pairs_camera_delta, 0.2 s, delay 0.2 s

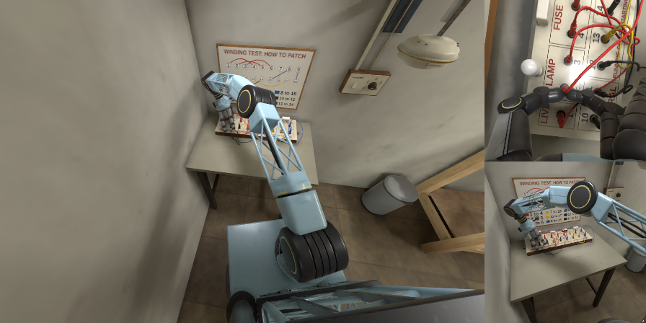R -70 -301 1122, 40 57 71, -6 79 -61, 3, tips 0 -15 159, 30 126 155, 0 11 161, -30 123 158. Base. Camera 787, 0 -59 -81

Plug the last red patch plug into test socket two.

position x=+0 y=+0 z=+0 rotation rx=+0.0 ry=-0.1 rz=+0.0 grip=+16 thumb thumb_x=+0 thumb_y=-8 thumb_z=-1 index index_x=+0 index_y=-2 index_z=+1 middle middle_x=+0 middle_y=+10 middle_z=-2 ring ring_x=+0 ring_y=+2 ring_z=-1 | base forward=+0 left=+0 turn_left=+0.0
